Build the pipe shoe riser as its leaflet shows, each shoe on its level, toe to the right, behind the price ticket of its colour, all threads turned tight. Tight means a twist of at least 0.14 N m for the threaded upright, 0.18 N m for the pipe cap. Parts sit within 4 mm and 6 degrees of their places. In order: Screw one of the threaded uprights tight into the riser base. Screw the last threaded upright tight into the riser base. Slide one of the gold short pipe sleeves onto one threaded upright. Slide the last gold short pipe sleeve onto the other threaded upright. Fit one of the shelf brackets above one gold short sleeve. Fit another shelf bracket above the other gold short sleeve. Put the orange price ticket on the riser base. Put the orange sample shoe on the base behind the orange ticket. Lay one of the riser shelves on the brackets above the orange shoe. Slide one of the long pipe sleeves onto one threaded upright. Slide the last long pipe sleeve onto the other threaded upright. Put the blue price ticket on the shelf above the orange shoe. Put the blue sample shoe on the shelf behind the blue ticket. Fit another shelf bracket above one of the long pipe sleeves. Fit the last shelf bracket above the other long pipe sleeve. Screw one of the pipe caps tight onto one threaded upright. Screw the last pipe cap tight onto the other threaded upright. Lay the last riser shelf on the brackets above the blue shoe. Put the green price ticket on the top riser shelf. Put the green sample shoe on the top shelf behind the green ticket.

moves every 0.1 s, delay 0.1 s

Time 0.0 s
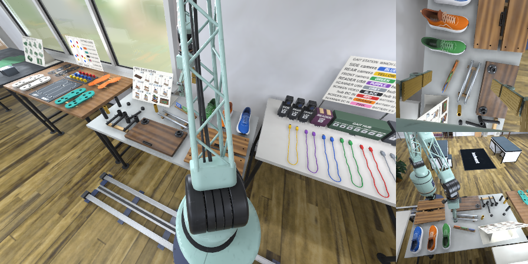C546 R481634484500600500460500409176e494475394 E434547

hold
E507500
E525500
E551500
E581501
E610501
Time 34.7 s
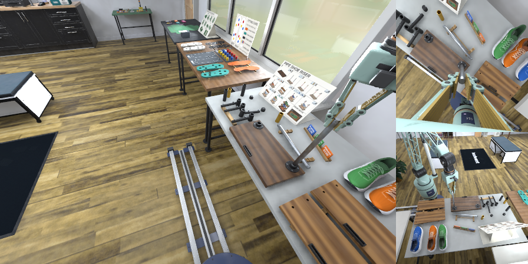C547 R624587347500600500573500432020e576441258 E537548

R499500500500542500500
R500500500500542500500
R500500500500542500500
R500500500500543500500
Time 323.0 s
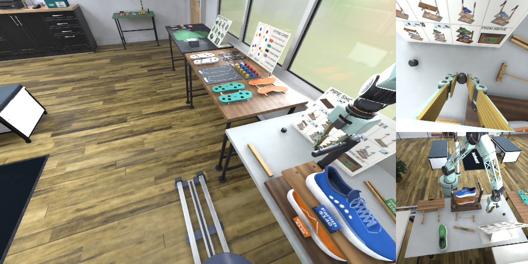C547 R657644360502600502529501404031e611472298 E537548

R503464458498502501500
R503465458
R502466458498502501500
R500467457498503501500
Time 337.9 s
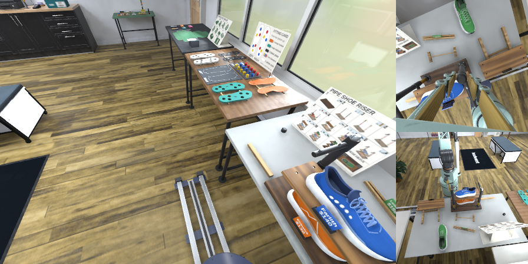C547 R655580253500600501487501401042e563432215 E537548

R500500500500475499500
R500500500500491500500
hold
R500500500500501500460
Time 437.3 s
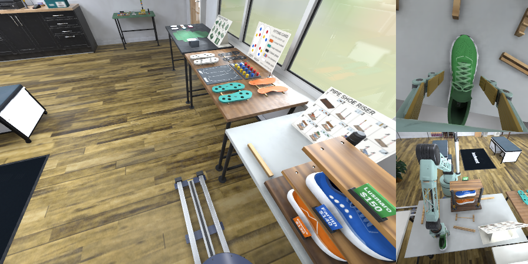C547 R747663243501600500464500593116e671488230 E537548

R500500500500500500460
R500500500500500500460
R500500500500500500460
R500500500500500500460
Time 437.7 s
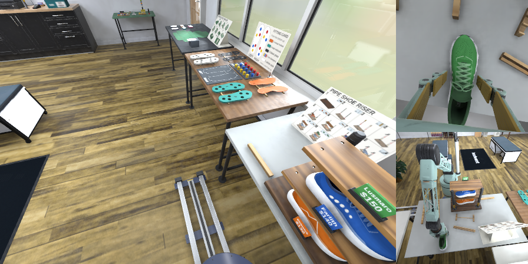C547 R747663243501600500464500593090e671488230 E537548

R500500500500500500460
R500500500500500500490
R500500500500500500490
R500500500500500500490
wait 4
R500489500
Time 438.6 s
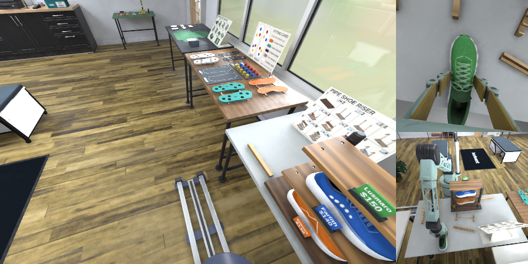C547 R747663243501600500464500593075e671488230 E537548

R499477500500499500500
R497466501500498500500
R494462504500496500500
R484459508500490501500
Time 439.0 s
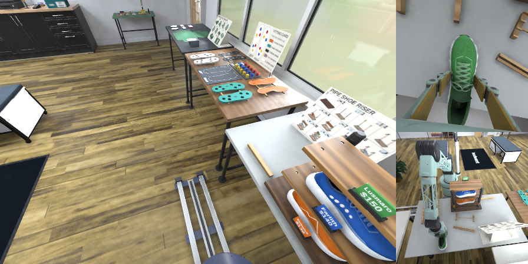C547 R746655243501600500463500593075e667483229 E537548

R475457512500485501500
R471458515499482501500
R470458515499481501500
R469458516500481502500
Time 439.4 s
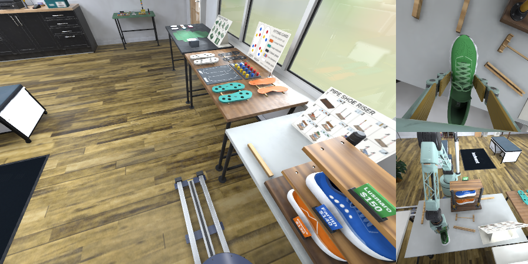C547 R737638247502600500446501584075e653470230 E537548

R469457515500481502500
R469458515500481502500
R469458515500481502500
R470459515500481502500
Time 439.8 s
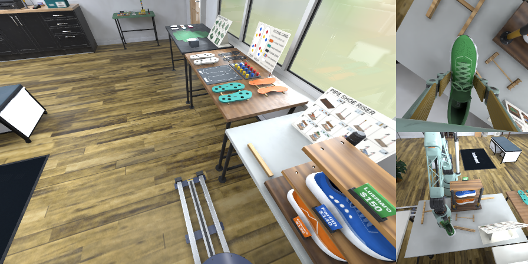C547 R724620254502600500425502566075e636458232 E537548

R469458516500481502500
R469458516500481502500
R469458515500481502500
R469458515500481502500
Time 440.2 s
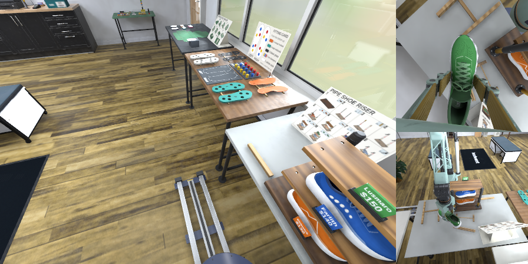C547 R711603260502600500409502542075e619448231 E537548

R467458516500482502500
R466459516500482502500
R465460515500482502500
R463461515500483502500
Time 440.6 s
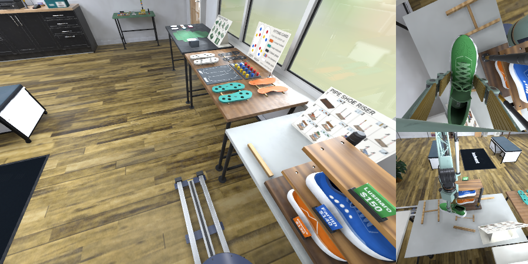C547 R697585267502600500401502516075e601441230 E537548

R461462515501484502500
R459464514500485502500
R458466513500486502500
R456470514500488502500
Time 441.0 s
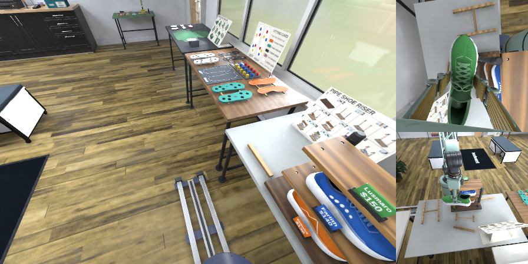C547 R681569273502600500400502492075e583435226 E537548

R454473513501490502500
R451477512501492503500
R449481510501494503500
R448488510500496503500
